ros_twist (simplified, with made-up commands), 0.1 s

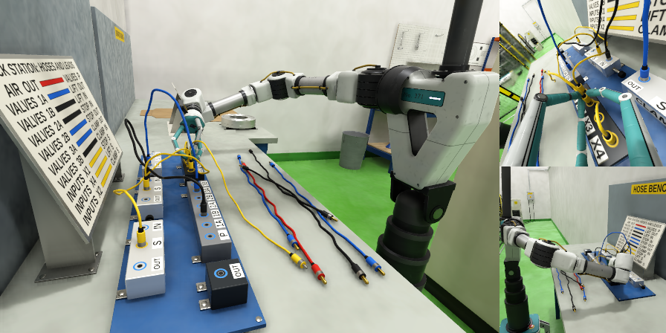R 609 -294 79, 12 88 -46, 45 -46 -76, 7, tips 0 -7 198, 12 7 199, -9 2 198. Base. Camera 682 523 354, -29 -89 -35, -96 29 6

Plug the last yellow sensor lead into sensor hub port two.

twist: {linear: {x: 0.004, y: 0.001, z: -0.011}, angular: {x: -0.27, y: 0.03, z: -0.08}}
gripper: {position: 0.000}
thumb: {thumb_x: 0.000, thumb_y: 0.021, thumb_z: -0.008}
index: {index_x: -0.020, index_y: -0.010, index_z: -0.010}
middle: {middle_x: 0.023, middle_y: -0.018, middle_z: -0.011}
cmd_vel: {linear: {x: 0.000, y: 0.000}, angular: {z: 0.00}}
